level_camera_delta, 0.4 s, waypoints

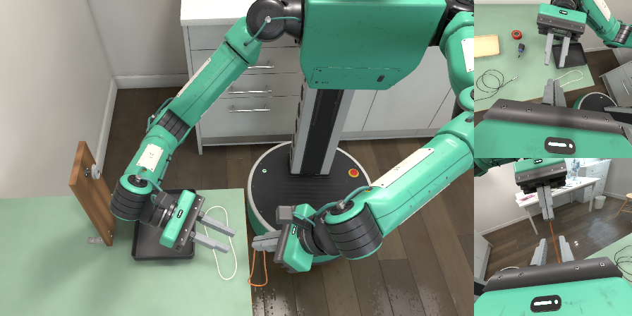R -24 748 351, 90 31 -30, -31 1 -95, 26. L 43 722 332, -67 71 21, 30 0 95, 1. Camera 1021, 0 80 60, 100 0 0

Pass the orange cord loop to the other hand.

R514504496499500501500 L500500500500500500502
